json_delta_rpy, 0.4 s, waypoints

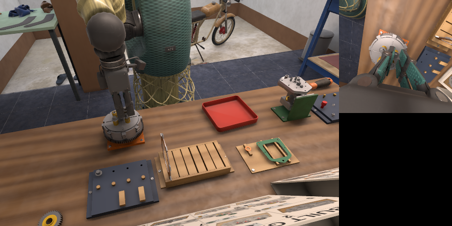R 745 -308 124, -1 1 -100, 100 1 -1, 15. Base. Camera 1266 -307 529, -73 19 -65, 29 96 -4

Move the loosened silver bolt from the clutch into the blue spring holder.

{"arm": {"position": {"x": -0.1, "y": 0.1, "z": -9.2}, "rotation": {"roll": -0.3, "pitch": -0.2, "yaw": -28.7}}, "base": {"forward": 0.1, "left": 0.0, "turn_left": 0.0}}
